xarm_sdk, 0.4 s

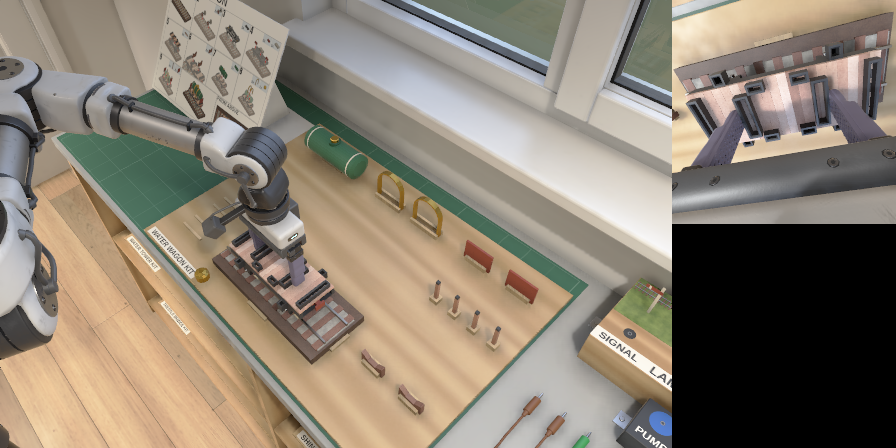R 586 -31 102, 0 0 -100, 16 99 0, 90. Base. Camera 236 -476 817, 49 44 -75, 62 -78 -5
arm.set_servo_cartesian([585.8, -30.6, 102.1, 179.9, 0.0, 170.7])
arm.set_gripper_position(697)
base.move(0.0, 0.0, 0.0)

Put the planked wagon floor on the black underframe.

arm.set_servo_cartesian([585.8, -30.6, 105.1, 179.9, 0.0, 170.7])
arm.set_gripper_position(782)
